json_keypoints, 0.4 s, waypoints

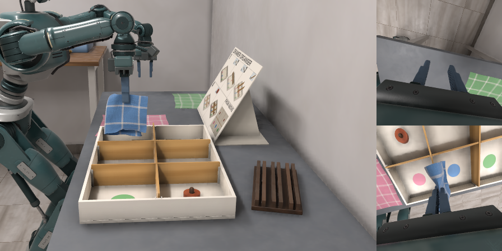R 416 -566 998, 1 -8 -100, 0 -100 8, 4. L 466 275 886, 0 1 -100, 100 1 0, 43. Base. Camera 479 -1769 1321, 9 94 -32, 100 -9 2
{"right": {"points": [414.0, -555.8, 1117.4, 415.5, -553.7, 996.8, 415.5, -577.8, 998.8]}, "left": {"points": [465.8, 273.7, 1006.4, 497.2, 275.3, 886.4, 434.5, 274.8, 886.4]}, "base": [0.0, 0.0, 0.000]}

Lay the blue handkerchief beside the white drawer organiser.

{"right": {"points": [408.5, -658.3, 1097.2, 410.4, -659.1, 976.5, 410.4, -684.6, 979.4]}, "left": {"points": [466.3, 273.6, 1006.2, 497.6, 275.3, 886.2, 434.9, 274.9, 886.2]}, "base": [0.0, -0.2, 0.000]}
